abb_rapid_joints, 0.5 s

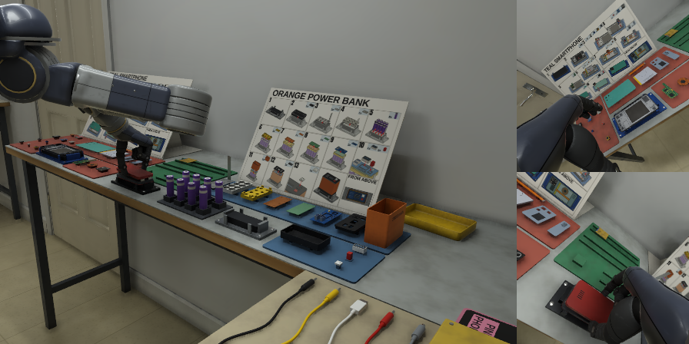R joints 41 76 -104 130 33 -88 93, 375 -92 50, -1 4 -100, 100 1 -1, 27, tips 15 18 124, 14 75 125, 6 45 63, -10 43 56, -22 42 51. L joints -76 -66 146 125 93 -112 8, 268 393 236, 0 0 -100, -100 0 0, 96, tips 15 12 123, 21 -106 124, 4 -106 125, -13 -107 122, -28 -104 102. Torso joints 525. Base. Camera -256 -1059 385, 74 61 -29, 64 -76 3
T_ROB_R: MoveAbsJ [41.0,75.9,-104.2,130.4,33.4,-87.7,92.9], vmax, fine, tool0;
T_ROB_R: g_MoveTo 27.1;
T_ROB_R: Set_thumb [15.1,17.8,124.4];
T_ROB_R: Set_index [14.5,75.4,125.3];
T_ROB_R: Set_middle [6.4,44.6,62.7];
T_ROB_R: Set_ring [-10.0,43.2,55.8];
T_ROB_R: Set_little [-22.0,42.1,50.7];
T_ROB_L: MoveAbsJ [-75.6,-66.4,146.0,125.1,92.6,-112.0,8.3], vmax, fine, tool0;
T_ROB_L: g_MoveTo 96.0;
T_ROB_L: Set_thumb [15.0,12.0,123.1];
T_ROB_L: Set_index [21.1,-105.7,124.2];
T_ROB_L: Set_middle [4.0,-106.2,125.3];
T_ROB_L: Set_ring [-12.5,-106.9,121.5];
T_ROB_L: Set_little [-28.2,-104.4,102.2];
Set_torso [525.3];
Set_base [0.0,0.0,0.0];

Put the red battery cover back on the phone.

T_ROB_R: MoveAbsJ [39.8,75.2,-105.4,129.7,31.9,-88.4,93.6], vmax, fine, tool0;
T_ROB_R: g_MoveTo 12.2;
T_ROB_R: Set_thumb [16.0,33.6,121.6];
T_ROB_R: Set_index [16.3,60.0,122.6];
T_ROB_R: Set_ring [-10.1,43.4,55.7];
T_ROB_R: Set_little [-21.6,42.1,50.6];
Set_base [0.0,-0.2,0.0];
